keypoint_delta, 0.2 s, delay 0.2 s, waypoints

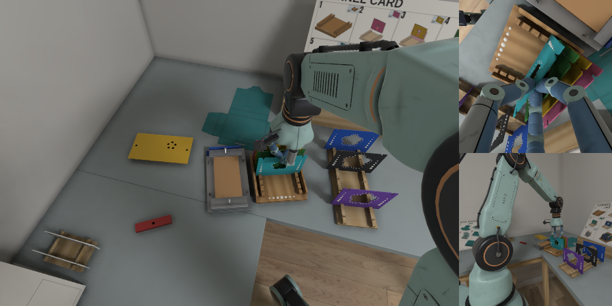R 135 529 345, 0 100 1, -8 -1 100, 0, tips 0 -9 147, 6 4 146, -7 4 146. Base. Camera 638, 0 83 56, 100 0 0

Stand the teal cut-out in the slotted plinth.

R500498499499500495499500504t500497500i502501500m498501500 B500500500
